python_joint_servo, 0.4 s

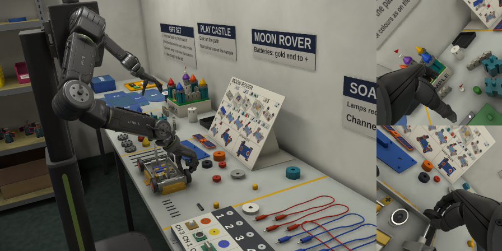R joints -37 47 -1 104 24 -29 25, 300 -392 857, -5 0 -100, 100 -3 -5, 18, tips 13 24 105, 20 55 106, 6 54 105, -8 35 51, -18 33 47. L joints 78 79 -126 111 13 -24 77, 410 357 962, 0 0 -100, -98 18 0, 81, tips 13 10 103, 18 -89 104, 3 -90 105, -11 -90 102, -24 -88 86. Torso joints 920. Base. Camera -78 -1470 1451, 33 88 -35, 92 -38 -9
right.servo_j([-0.654, 0.814, -0.014, 1.807, 0.421, -0.509, 0.436])
right.gripper.move(0.018)
right.move_thumb(0.013, 0.024, 0.105)
right.move_index(0.020, 0.055, 0.106)
right.move_middle(0.006, 0.054, 0.105)
right.move_ring(-0.008, 0.035, 0.051)
right.move_little(-0.018, 0.033, 0.047)
left.servo_j([1.356, 1.376, -2.197, 1.937, 0.228, -0.413, 1.344])
left.gripper.move(0.081)
left.move_thumb(0.013, 0.010, 0.103)
left.move_index(0.018, -0.089, 0.104)
left.move_middle(0.003, -0.090, 0.105)
left.move_ring(-0.011, -0.090, 0.102)
left.move_little(-0.024, -0.088, 0.086)
torso.move(0.920)
base.move(0.000, 0.000, 0.000)

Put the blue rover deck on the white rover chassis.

right.servo_j([-0.656, 0.810, -0.009, 1.826, 0.414, -0.527, 0.441])
right.move_thumb(0.013, 0.025, 0.105)
right.move_middle(0.006, 0.055, 0.105)
right.move_ring(-0.008, 0.034, 0.055)
right.move_little(-0.018, 0.034, 0.049)
